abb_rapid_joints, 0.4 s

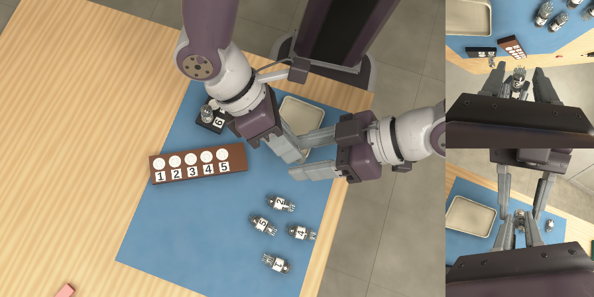R joints 13 36 36 86 74 46 -13, 491 -128 139, 22 66 -72, 84 25 48, 21. L joints -18 31 70 45 90 42 -156, 497 -105 120, 20 -76 -62, 96 1 29, 50. Torso joints 822. Camera 690 -184 756, -27 -7 -96, -24 97 -1
T_ROB_R: MoveAbsJ [12.5,35.8,35.9,86.2,73.5,45.9,-12.7], vmax, fine, tool0;
T_ROB_R: g_MoveTo 20.7;
T_ROB_L: MoveAbsJ [-17.6,30.7,70.4,45.1,90.0,41.6,-156.1], vmax, fine, tool0;
T_ROB_L: g_MoveTo 49.9;
Set_torso [821.9];

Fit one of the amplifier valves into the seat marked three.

T_ROB_R: MoveAbsJ [12.7,35.6,35.7,86.4,73.3,46.0,-12.5], vmax, fine, tool0;
T_ROB_R: g_MoveTo 0.0;
T_ROB_L: MoveAbsJ [-16.2,27.4,71.6,47.2,89.0,42.3,-156.3], vmax, fine, tool0;
